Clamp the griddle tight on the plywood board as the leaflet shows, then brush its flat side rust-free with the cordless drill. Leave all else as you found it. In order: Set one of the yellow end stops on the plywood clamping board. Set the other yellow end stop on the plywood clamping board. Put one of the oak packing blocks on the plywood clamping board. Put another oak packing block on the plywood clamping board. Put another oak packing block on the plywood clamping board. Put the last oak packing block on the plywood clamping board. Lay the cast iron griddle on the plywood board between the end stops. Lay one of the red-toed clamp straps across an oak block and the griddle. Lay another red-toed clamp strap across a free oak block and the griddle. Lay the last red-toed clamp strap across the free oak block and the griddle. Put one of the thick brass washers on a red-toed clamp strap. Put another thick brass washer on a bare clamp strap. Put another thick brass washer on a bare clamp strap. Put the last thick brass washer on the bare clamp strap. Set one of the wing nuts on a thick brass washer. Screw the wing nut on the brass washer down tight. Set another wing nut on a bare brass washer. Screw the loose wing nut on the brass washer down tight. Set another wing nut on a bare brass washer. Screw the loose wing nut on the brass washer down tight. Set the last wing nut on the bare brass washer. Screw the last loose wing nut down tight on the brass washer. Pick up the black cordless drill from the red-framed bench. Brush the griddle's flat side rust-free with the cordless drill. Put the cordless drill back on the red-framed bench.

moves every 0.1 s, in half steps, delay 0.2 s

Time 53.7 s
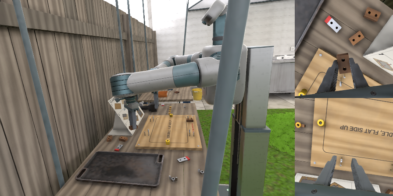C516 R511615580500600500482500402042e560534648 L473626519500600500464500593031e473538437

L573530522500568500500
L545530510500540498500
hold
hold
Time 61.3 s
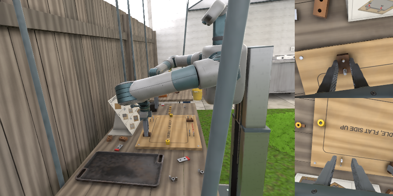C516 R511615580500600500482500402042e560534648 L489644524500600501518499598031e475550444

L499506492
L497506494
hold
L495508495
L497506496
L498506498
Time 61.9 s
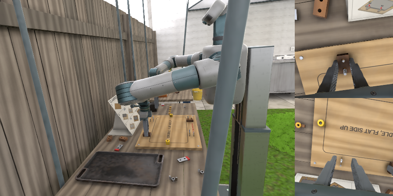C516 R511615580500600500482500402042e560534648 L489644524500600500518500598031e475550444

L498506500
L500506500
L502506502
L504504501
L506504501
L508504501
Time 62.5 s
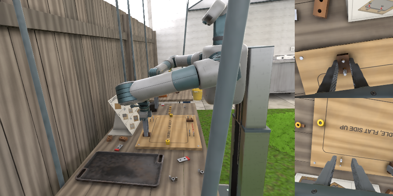C516 R511615580500600500482500402042e560534648 L488644524500600500518500598031e475550445

L510504500
L510504498
L511504496
L511504494
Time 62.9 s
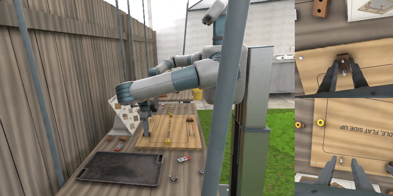C516 R511615580500600500482500402042e560534648 L489644524500600500518500598031e475550445

L513504492
hold
L514506489
L512506490
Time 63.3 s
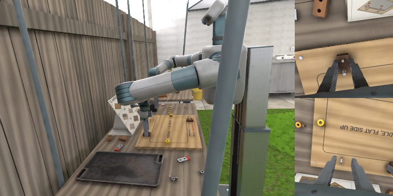C516 R511615580500600500482500402042e560534648 L489644524500600500518500598031e475550445

L510506490
L507506493
L503506495
L500506498
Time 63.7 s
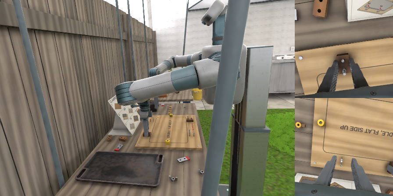C516 R511615580500600500482500402042e560534648 L489644524499600501518500598031e475550444

L498506498
L496508501
L496506501
hold
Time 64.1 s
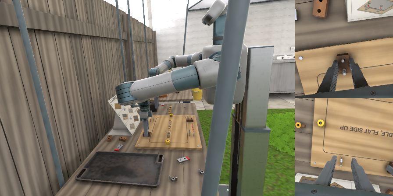C516 R511615580500600500482500402042e560534648 L489644524499600500518500598031e475550445

hold
hold
L498504498
hold
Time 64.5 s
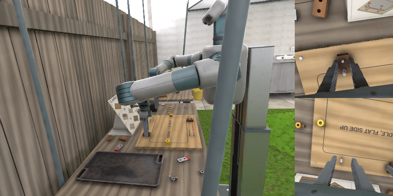C516 R511615580500600500482500402042e560534648 L488644524500600500518500598031e475550445

L495504497
L493504497
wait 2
L491504497
L489504498
L487506498
L486504499
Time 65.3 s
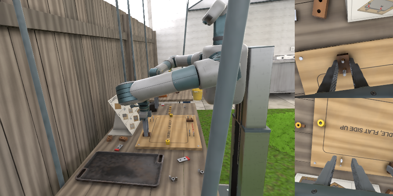C516 R511615580500600500482500402042e560534648 L488644524501600500518500598031e475550445

L491504497
L495504497500498502500
L499504496500498500500
L503502495
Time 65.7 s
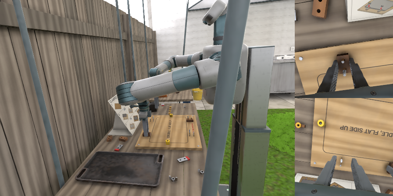C516 R511615580500600500482500402042e560534648 L488644524502600500518500598031e475550445

L505500495
L507496495500500500500
L509498494500502500500
L509500496
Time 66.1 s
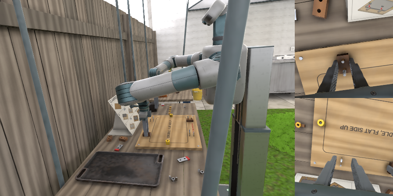C516 R511615580500600500482500402042e560534648 L488644524502600500518500598031e475550445

L508502499
L508506499
hold
L506508499
L506506499
hold
L506506501
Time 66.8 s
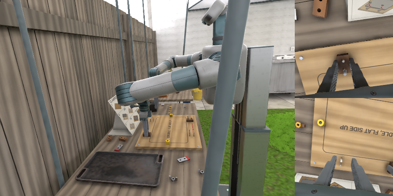C516 R511615580500600500482500402042e560534648 L489644524501600500518500598031e475550444

L507506503
L507504505
hold
L507504507
L507504507
hold
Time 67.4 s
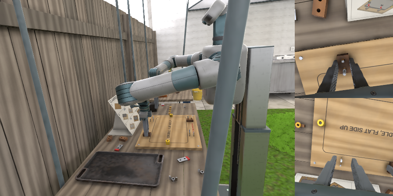C516 R511615580500600500482500402042e560534648 L489644524501600499518500598031e475550445

L510504508
hold
L509504505
L506504501
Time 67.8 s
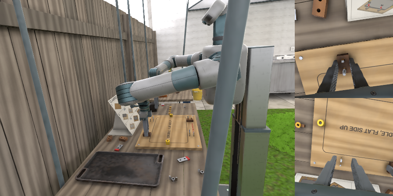C516 R511615580500600500482500402042e560534648 L489644524501600499518501598031e475550446

L506504499500500500500
L503502495
L503498493500498500500
L501496492
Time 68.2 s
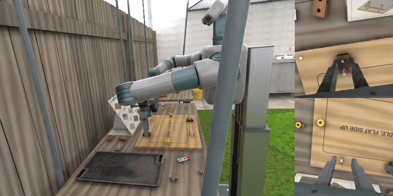C516 R511615580500600500482500402042e560534648 L489644524501600499518501598031e475550445

L501498492
L499502492500498500500
L499504494
L499506494
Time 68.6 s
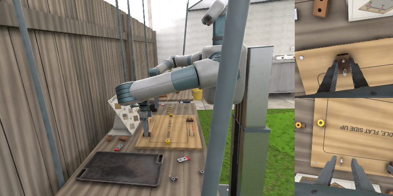C516 R511615580500600500482500402042e560534648 L489644524501600499518501598031e475550445

L499508494
L499508496500500500500
L501508496
L503506493
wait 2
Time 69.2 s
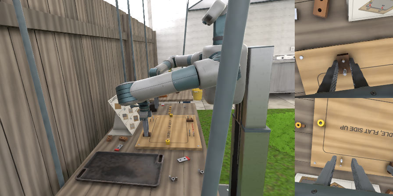C516 R511615580500600500482500402042e560534648 L489644524501600499517501598031e475550445

L507506493
L509504492
L510504490
L510506488
L512506488
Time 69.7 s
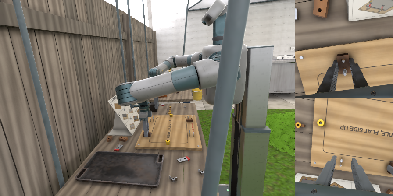C516 R511615580500600500482500402042e560534648 L489644524501600500517500598031e475550444

L512504488
L510502490
L509498494
L506500497497502496500
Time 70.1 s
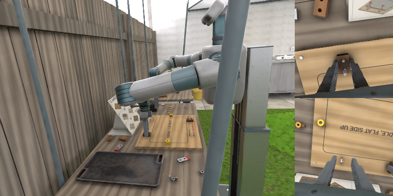C516 R511615580500600500482500402042e560534648 L489644524500600500517500598031e475550444

L502502500
L500504502
L500506502498502498500
hold
L500506502500500500500
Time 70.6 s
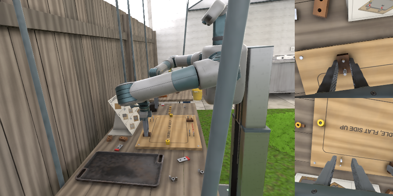C516 R511615580500600500482500402042e560534648 L489644524501600499518501598031e475550445

L500506502500498498500
L500506500500496498500
L502504498
hold
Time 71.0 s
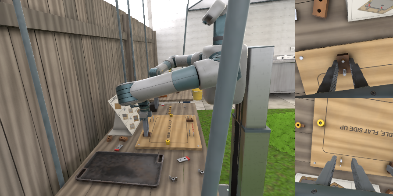C516 R511615580500600500482500402042e560534648 L489644524501600499518501598031e475550445

L501504496500498500500
L501504494
L499504492
hold
L498504490
